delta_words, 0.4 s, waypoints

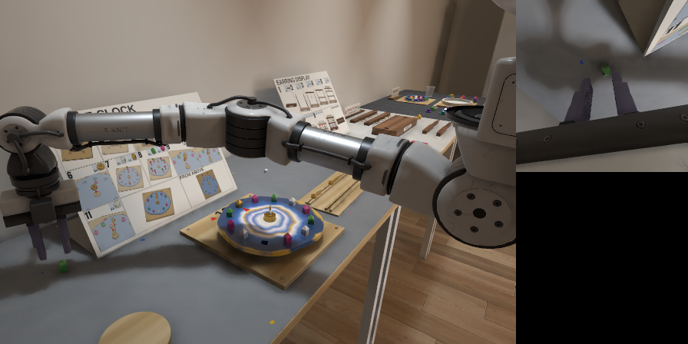R -367 372 515, 0 100 0, 85 0 53, 28. Base. Camera 426, 1 38 92, 100 -1 0

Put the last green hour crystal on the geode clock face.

R right 4 down 32 away 6 ccw 2 B500500500
